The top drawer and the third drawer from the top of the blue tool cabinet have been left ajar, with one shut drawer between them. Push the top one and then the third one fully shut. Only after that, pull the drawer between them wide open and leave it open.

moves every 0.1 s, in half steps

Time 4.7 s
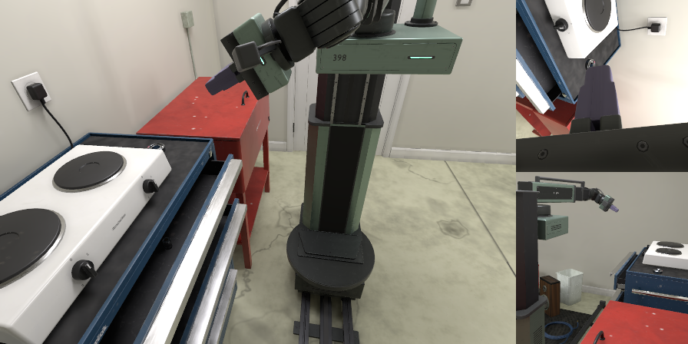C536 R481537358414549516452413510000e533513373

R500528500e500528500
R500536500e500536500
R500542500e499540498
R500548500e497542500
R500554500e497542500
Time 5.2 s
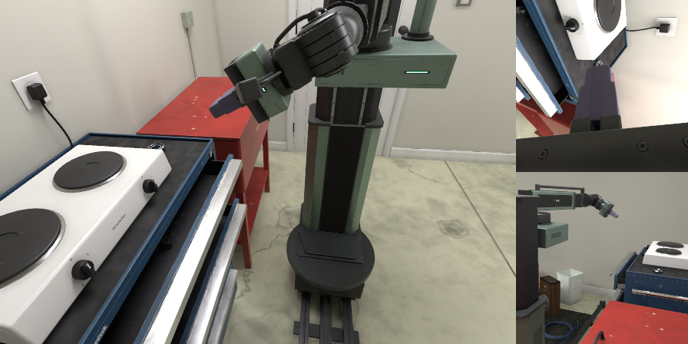C536 R481548358415550516451413510000e533524373

R500554500e497542500
R500552500e497542500
R500552500e499542498
R500550500e499542498
R500552500e499542498
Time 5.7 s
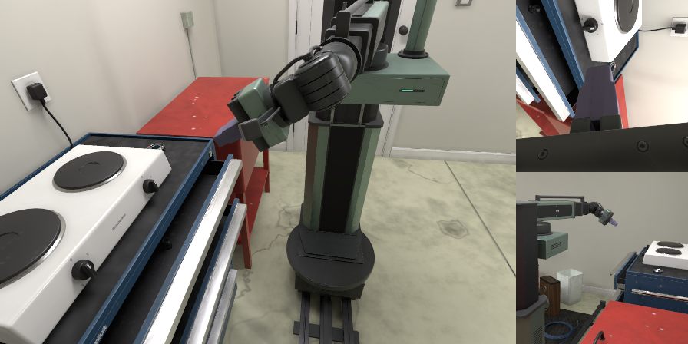C536 R481561358415551516450414510000e532536373

R500550500e499542498
R500550500e499542498
R500550500e500542500
R500550500e499542498
R500552500e499542498
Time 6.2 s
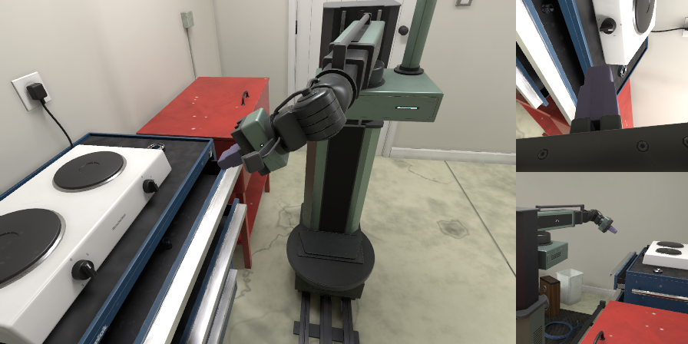C536 R481573358415551516450414510000e532549373

R500548500e500542500
R500548500e500542500
R500550500e500542500
R500550500e499542498
R500550500e499542498
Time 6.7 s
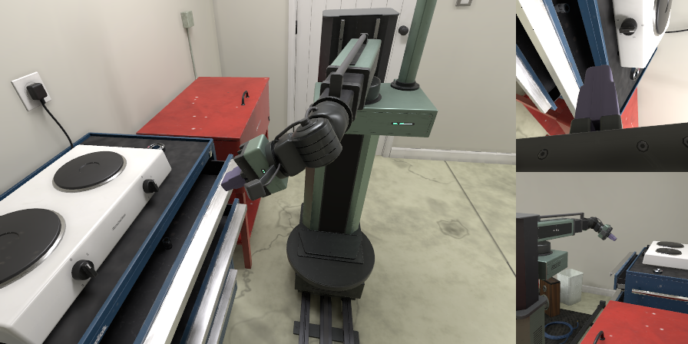C536 R481586358415551516450414510000e532561373

R500550500e500542500
R500550500e500542500
R500552500e499542498
R500550500e500542500
R500550500e500542500
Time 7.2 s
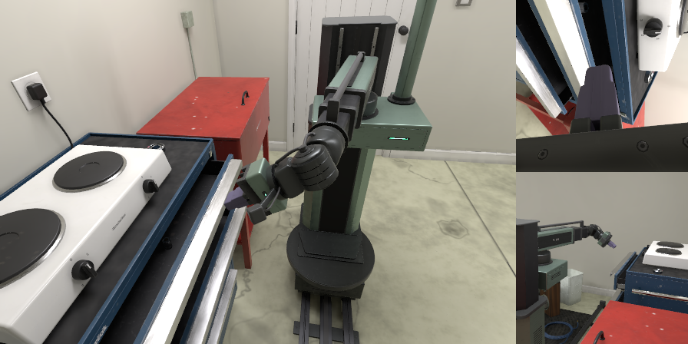C536 R481598358415551516450414510000e532574373

R500550500e500542500
R500550500e500542500
R500550500e500542500
R500548500e500542500
R500550500e500542500
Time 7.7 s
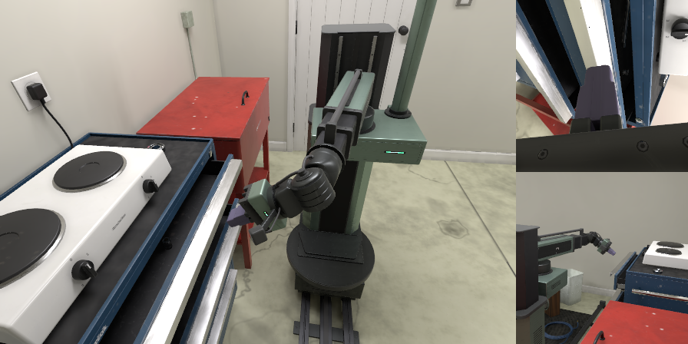C536 R481610358415551516450414510000e532586373

R502550499e500542500
R500546500e502542499
R500538500e502542499
R500530500e502534499
R500520500e502520499
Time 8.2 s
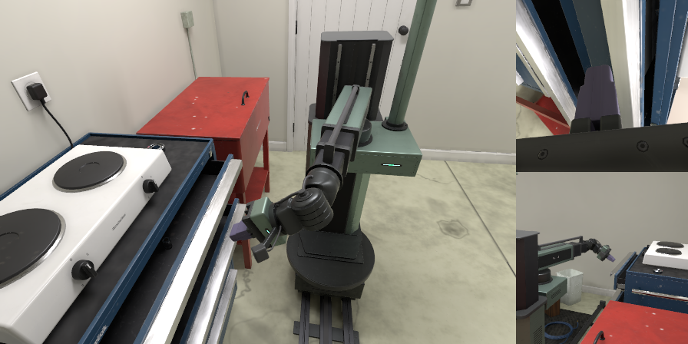C536 R481622358414549516452413510000e533598373

R500510500e500510500
hold
hold
R496500501
R468500507
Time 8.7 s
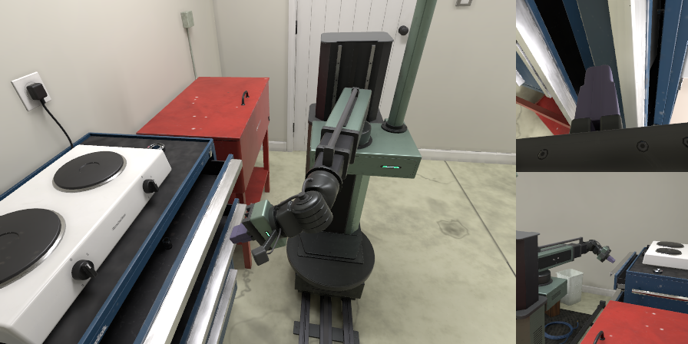C536 R481623358414549516452413510000e532599373

R441500512
R441500512
R456500508
R456500508
R446500511
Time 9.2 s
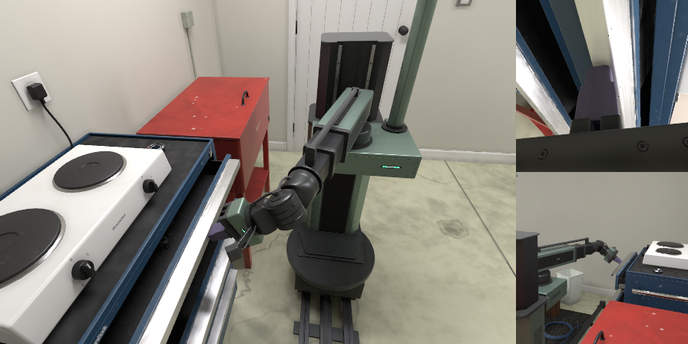C536 R467623360415549516452413509000e521599374

R441500512
R446500511
R456500508
R474500505
R512500499
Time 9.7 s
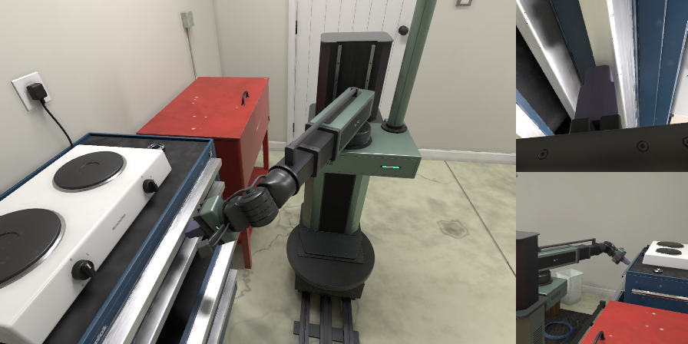C536 R454623363415549516452413510000e510599375

R546498490
R573498484
R585500483
R576500485
R559502488
